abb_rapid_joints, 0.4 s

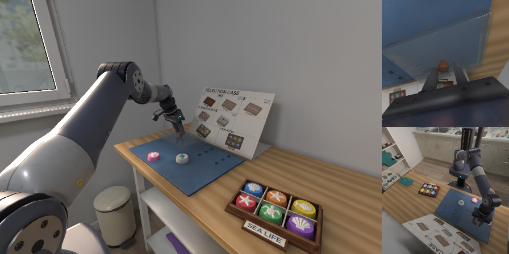R joints -39 69 30 -15 64 44, 655 413 65, 38 0 -93, 0 100 0, 38. Torso joints 499. Base. Camera 142 -275 388, 61 72 -33, 75 -66 -3
MoveAbsJ [-38.9,68.6,30.3,-15.2,64.3,43.5], vmax, fine, tool0;
g_MoveTo 37.8;
Set_torso [499.3];
Set_base [0.0,0.0,0.0];

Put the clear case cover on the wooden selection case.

MoveAbsJ [-38.9,69.2,30.2,-15.3,63.9,43.7], vmax, fine, tool0;
g_MoveTo 0.0;
Set_base [0.0,0.3,0.0];
